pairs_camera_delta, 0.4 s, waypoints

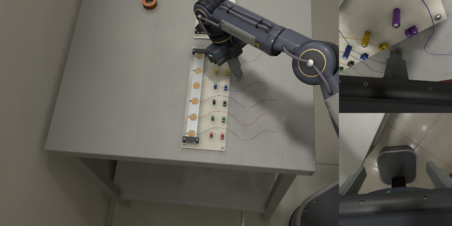R 470 -226 964, 12 41 90, 87 -48 11, 110. L 197 -119 1171, 41 68 61, 76 -62 19, 0. Camera 1898, -12 -41 -90

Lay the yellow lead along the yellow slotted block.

R: position x=+0 y=+0 z=+0 | L: position x=+1 y=+2 z=+1 rotation rx=-1.7 ry=+1.5 rz=-0.2
